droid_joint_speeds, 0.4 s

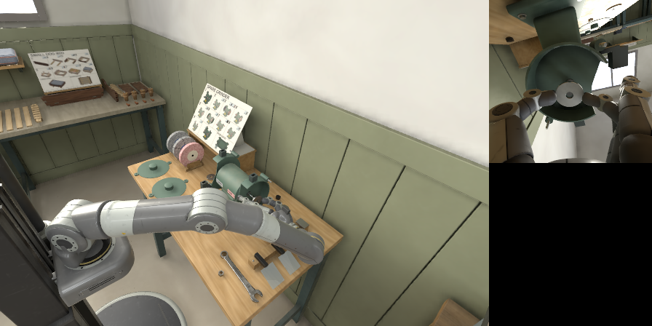R joints 40 71 11 58 -2 147 96, 639 -127 171, -1 100 -1, -96 -1 29, 43, tips 0 -36 158, 30 102 174, 0 30 160, -30 95 176. Torso joints 759. Base. Camera 125 -645 882, 52 62 -58, 79 -61 5

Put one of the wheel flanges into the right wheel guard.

[-0.02, -0.02, -0.02, 0.04, 0.05, -0.03, 0.01, 0.82, 0.000, 0.000, 0.000, 0.000, 0.000, 0.000, 0.000, 0.000, 0.000, 0.000, 0.000, 0.000, 0.000, 0.000, 0.000, 0.000]
